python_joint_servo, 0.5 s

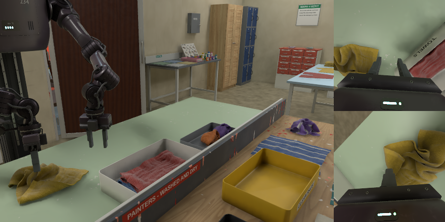R joints 13 24 -34 86 -43 -70 11, 481 -166 102, 25 -11 -96, -88 40 -27, 0. L joints 48 5 -53 45 -74 -50 53, 534 53 127, 0 1 -100, 82 57 1, 46. Torso joints 944. Base. Camera 1314 -481 562, -60 74 -31, 78 63 0
right.servo_j([0.235, 0.420, -0.600, 1.504, -0.751, -1.217, 0.191])
right.gripper.move(0.000)
left.servo_j([0.846, 0.085, -0.926, 0.783, -1.293, -0.867, 0.929])
left.gripper.move(0.046)
torso.move(0.944)
base.move(0.000, 0.000, 0.000)

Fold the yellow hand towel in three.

right.servo_j([0.261, 0.426, -0.716, 1.519, -0.626, -1.255, 0.231])
right.gripper.move(0.036)
left.servo_j([0.845, 0.099, -0.928, 0.794, -1.300, -0.861, 0.915])
